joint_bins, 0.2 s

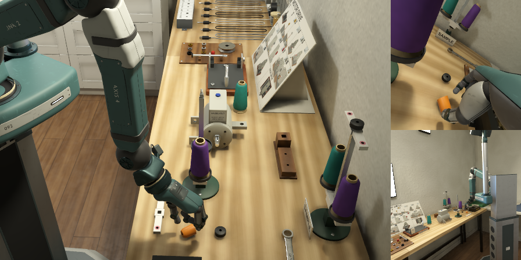R joints -17 55 123 -36 7, 496 157 47, -1 7 -100, 98 21 0, 25, tips 15 19 125, 15 74 125, 6 43 74. Torso joints 762. Base. Camera 914 -401 848, -46 65 -60, 81 58 0

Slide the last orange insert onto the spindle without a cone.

130 130 131 120 154 64 128 128 128 128 128 128 128 128 128 128 128 128 128
